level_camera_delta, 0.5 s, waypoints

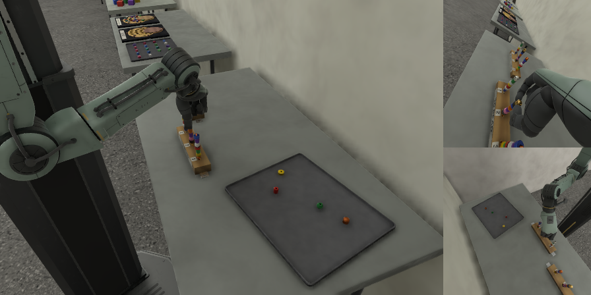R -108 491 760, 0 100 0, 9 0 100, 1, tips 21 40 128, 26 70 130, 8 52 81, -13 49 73. Base. Camera 594, -2 61 79, 100 3 0

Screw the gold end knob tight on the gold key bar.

R500504498500562500499t504519490i502483490m500500496r500502495 B500500500
